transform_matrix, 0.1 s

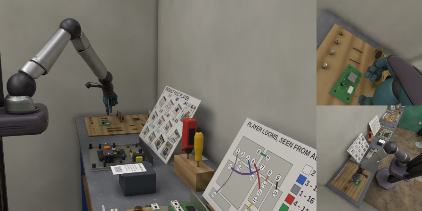R 477 431 909, 6 -2 -100, 26 97 -1, 37, tips 15 21 125, 24 73 125, 6 73 126, -10 40 66, -21 39 59. Base. Camera 216 -1545 1368, 27 94 -21, 96 -27 1
matrix: -0.964 0.258 0.060 0.477 0.257 0.966 -0.024 0.431 -0.064 -0.008 -0.998 0.909; gripper: 0.037; thumb: 0.015 0.021 0.125; index: 0.024 0.073 0.125; middle: 0.006 0.073 0.126; ring: -0.010 0.040 0.066; little: -0.021 0.039 0.059
base: 0.000 0.000 0.000

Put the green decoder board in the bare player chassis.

matrix: -0.959 0.276 0.065 0.467 0.275 0.961 -0.025 0.462 -0.069 -0.006 -0.998 0.884; thumb: 0.015 0.020 0.125; middle: 0.006 0.073 0.125; little: -0.021 0.039 0.060
